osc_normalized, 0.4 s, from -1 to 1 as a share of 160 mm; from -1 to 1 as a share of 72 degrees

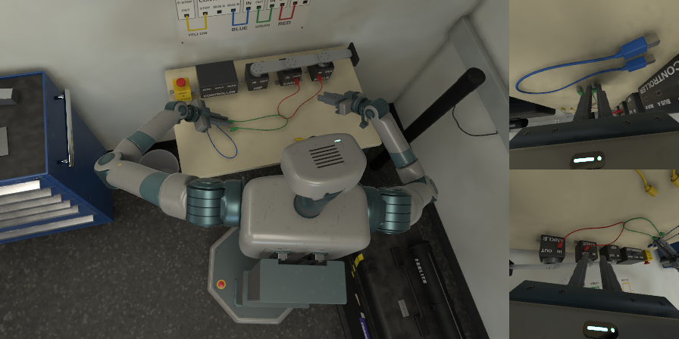R 649 -189 150, 55 58 -60, -58 78 22, 28. L 572 217 23, 22 -71 -67, 96 30 0, 12. Base. Camera -160 185 1395, 35 -7 -93, 2 -100 8

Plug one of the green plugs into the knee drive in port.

[-0.078, 0.017, 0.039, 0.008, 0.010, 0.034, 0.56, 0.000, 0.000, 0.000, 0.000, 0.000, 0.000, 1.00, 0.000, 0.000, 0.000]
